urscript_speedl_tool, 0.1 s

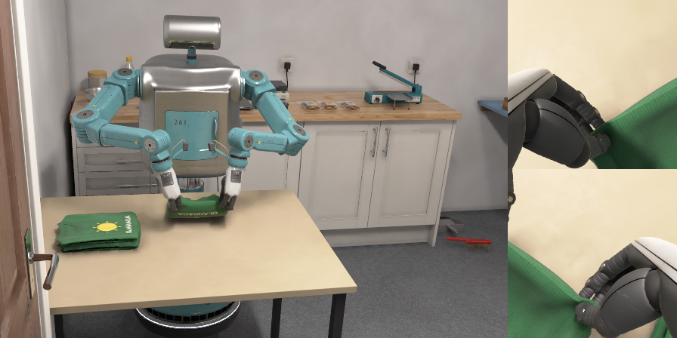R -207 776 1723, 12 85 52, 25 48 -84, 2, tips 16 40 122, 21 57 124, 4 58 124. L -65 777 1754, -30 86 41, -19 -48 86, 3, tips 16 -40 123, 21 -58 124, 4 -59 125. Base. Camera 856, 2 35 94, 100 -5 0

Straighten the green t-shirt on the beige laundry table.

speedl(in_tool([0.014, -0.037, -0.029, -0.17, -0.04, -0.02]), a=5) # right
rq_move(255) # right
set_thumb([0.000, 0.000, 0.000]) # right
set_index([0.000, 0.000, 0.000]) # right
set_middle([0.000, 0.000, 0.000]) # right
speedl(in_tool([0.005, 0.039, -0.033, 0.06, 0.01, 0.02]), a=5) # left
rq_move(255) # left
set_thumb([0.000, 0.000, 0.000]) # left
set_index([0.000, 0.000, 0.000]) # left
set_middle([0.000, 0.000, 0.000]) # left
set_base([0.000, 0.000, 0.00])
